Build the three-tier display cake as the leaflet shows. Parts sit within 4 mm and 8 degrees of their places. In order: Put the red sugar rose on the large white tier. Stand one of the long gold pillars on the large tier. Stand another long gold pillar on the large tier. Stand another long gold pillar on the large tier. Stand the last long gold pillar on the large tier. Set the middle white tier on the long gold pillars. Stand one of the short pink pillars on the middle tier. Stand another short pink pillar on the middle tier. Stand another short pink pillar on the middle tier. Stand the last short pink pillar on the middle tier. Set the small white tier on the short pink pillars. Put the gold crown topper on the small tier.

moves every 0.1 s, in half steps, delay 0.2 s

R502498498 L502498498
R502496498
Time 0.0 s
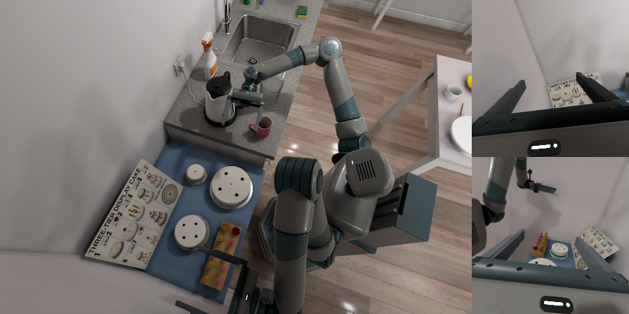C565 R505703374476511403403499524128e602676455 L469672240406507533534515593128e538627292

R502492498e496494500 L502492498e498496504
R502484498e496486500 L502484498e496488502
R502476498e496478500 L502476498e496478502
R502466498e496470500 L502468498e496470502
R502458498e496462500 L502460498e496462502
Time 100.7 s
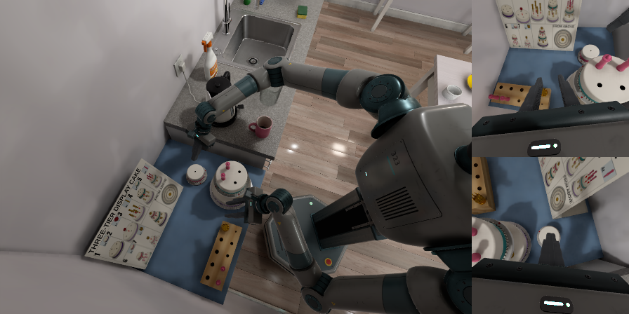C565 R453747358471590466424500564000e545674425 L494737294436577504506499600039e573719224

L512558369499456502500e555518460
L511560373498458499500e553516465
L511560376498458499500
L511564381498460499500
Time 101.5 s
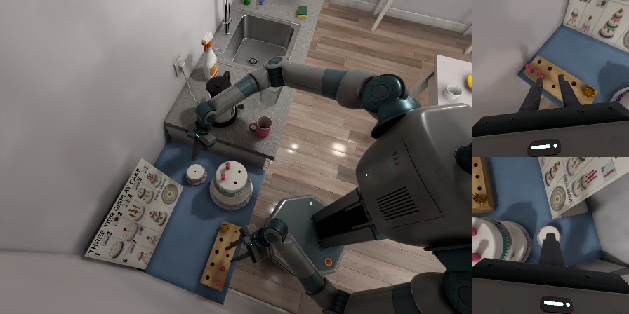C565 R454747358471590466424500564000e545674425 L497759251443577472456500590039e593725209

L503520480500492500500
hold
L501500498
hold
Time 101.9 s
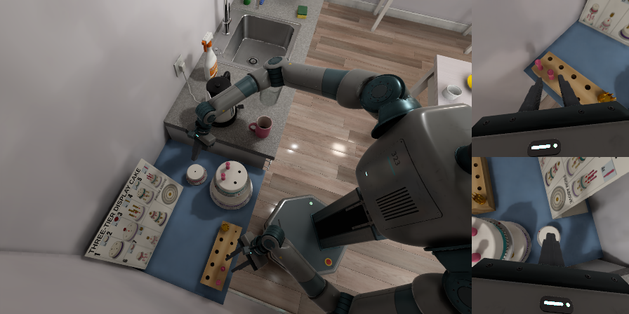C565 R454747358471590466424500564000e545674425 L497764245444577468450500587039e595725208

hold
L492510494
L482524488
L469540481
L462550477
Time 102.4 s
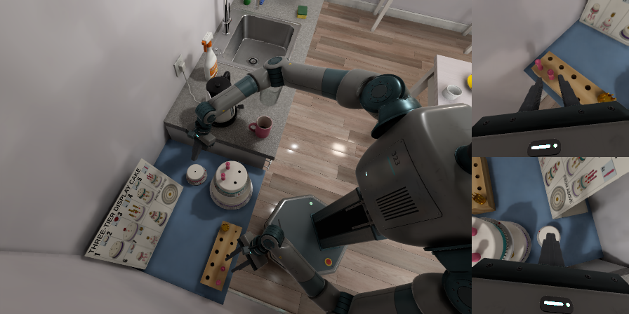C565 R454747358471590466424500564000e545674425 L497765245445577468450500586039e595726208

L463550479
L471540482
L484524488
L493510492
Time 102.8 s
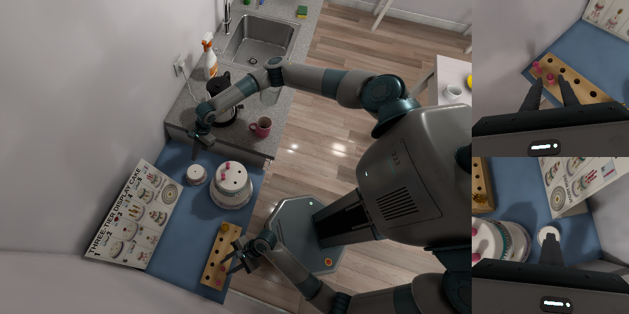C565 R453747358471590466424500564000e545674425 L491772242445577467449500586039e592725208

hold
hold
hold
L503498500500502500471
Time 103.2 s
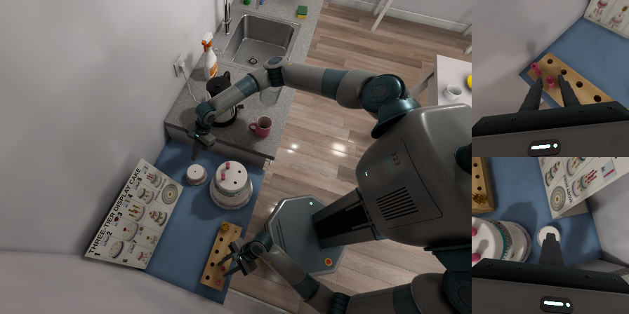C565 R454747358471590466424500564000e545674425 L488776241445577468450500586039e591724208

hold
hold
hold
L501492498
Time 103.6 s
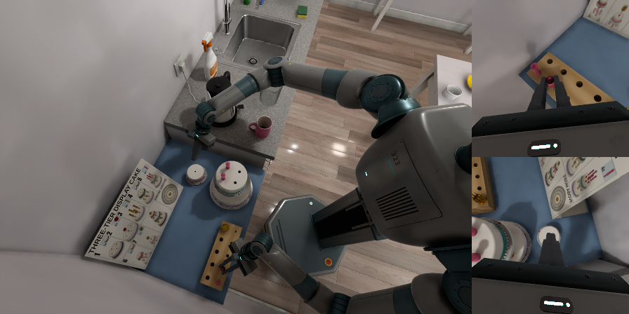C565 R453747358471590466424500564000e545674425 L488776241444577468450500587018e591724207

L501482498
L501464498
L501444498
L504422508500504500500e487494497
L506400525500512500500e480492497
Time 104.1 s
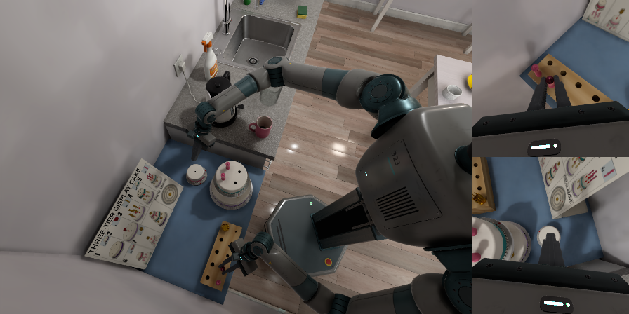C565 R453747358471590466424500564000e545674425 L488772241444577468450500587018e591724207

L510392549500522500500
L511392573499530502500
L517404595500534500500
L520414610500538500500
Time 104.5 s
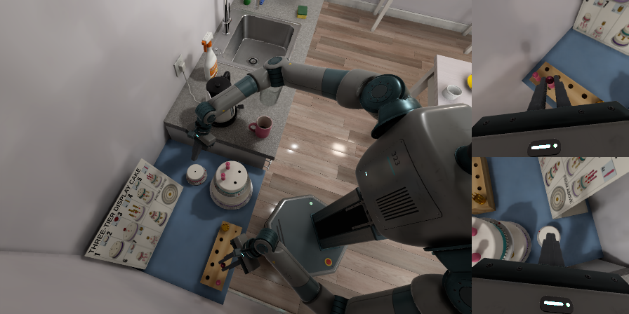C565 R454747358471590466423500564000e545674425 L489756246442577473458500591018e588723206

L521422619500540500500
L523430623500540500500e461492543
L523436625500540500500e460492550
L526442628500540500500e459490554
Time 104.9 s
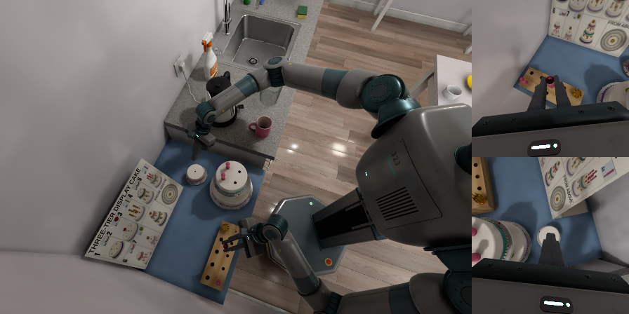C565 R453747359471590466424500564000e545674425 L492742264437576486478500598018e582721209

L524444631500540500500e456488555
L525446632501540498500e456486559
L526450631501540498500e457484560
L526452631502540501500e459482562
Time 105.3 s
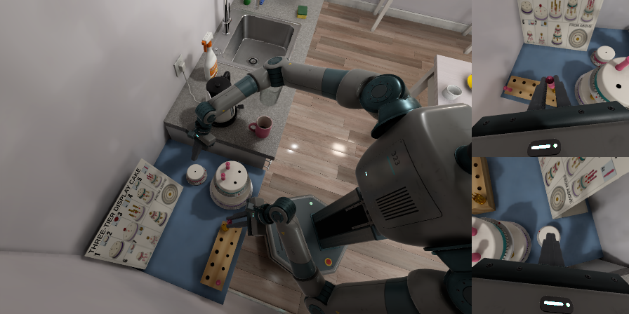C565 R454747359471590466424500564000e545674425 L495732286435576500501501600018e575720218

L528456629502540501500e460480563
L528458629502540501500e460478563
L529462628501540498500e462476564
L529466625501540498500e465474564
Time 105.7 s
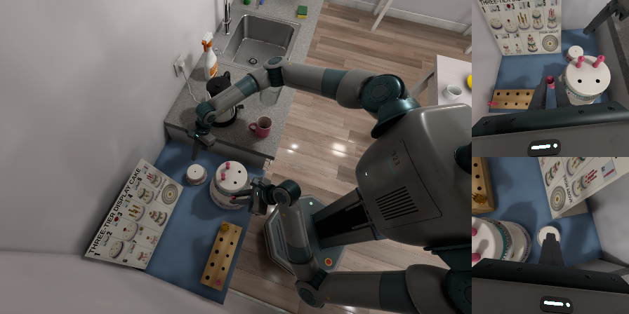C565 R453747358471590466424500564000e545674425 L499725308437576515524501597018e568717228

L528476622500540500500e471476559
L528486619502540501500e476478553
L524504601502536501500e483484540
L520518572503528500500e493492522
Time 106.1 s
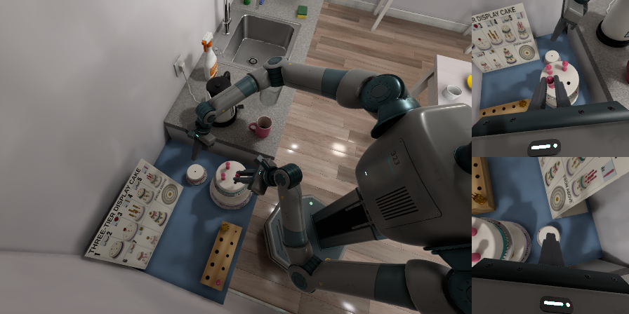C565 R453747359471590466424500564000e545674425 L503720330443577529546501589018e563713239

L512522540e499498507
L508516516500508500500e502500501
L505506504500504500500
hold
